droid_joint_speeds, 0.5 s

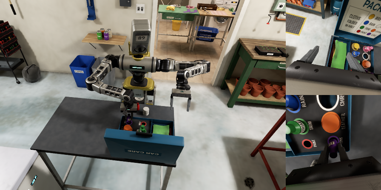R joints 86 16 -88 91 -94 91 -112, 437 -14 87, 0 0 -100, 11 -99 0, 29. L joints 130 67 -110 110 -96 73 44, 506 314 289, 61 0 -79, 0 -100 0, 90. Torso joints 379. Base. Camera 1285 140 1040, -76 -5 -65, -10 99 4

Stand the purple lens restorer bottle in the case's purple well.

[-0.04, -0.01, -0.04, 0.00, -0.06, -0.05, 0.01, 0.77, 0.00, 0.00, 0.00, 0.00, 0.00, 0.00, 0.00, 0.18, 0.000, 0.000, 0.000, 0.000]
